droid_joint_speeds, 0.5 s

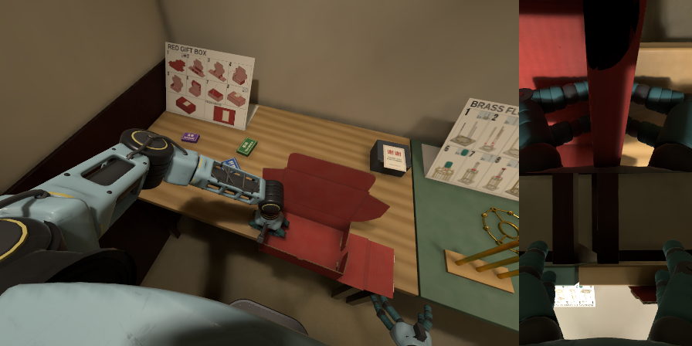R joints 31 59 -121 93 -58 -67 58, 316 -338 732, 85 -1 -52, 1 100 0, 112, tips 19 -66 131, 19 66 131, -19 66 131, -19 -66 131. L joints 62 25 -110 86 63 -59 -17, 394 92 756, 0 0 -100, 1 100 0, 4, tips 19 10 107, 19 -10 106, -19 -10 106, -19 10 106. Torso joints 783. Base. Head 20 54. Camera 118 24 1474, 55 20 -81, 34 -94 0

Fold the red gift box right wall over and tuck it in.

[0.28, 0.53, 0.08, 0.80, 0.25, 0.35, -0.44, 0.34, 0.000, 0.034, -0.005, 0.000, -0.035, -0.006, 0.000, -0.031, -0.003, 0.000, 0.032, -0.002, 0.00, 0.00, 0.00, 0.00, 0.00, 0.00, 0.00, 1.00, 0.000, 0.000, 0.000, 0.000, 0.000, 0.000, 0.000, 0.000, 0.000, 0.000, 0.000, 0.000, 0.000, 0.000, 0.000, 0.000, 0.00, 0.00]
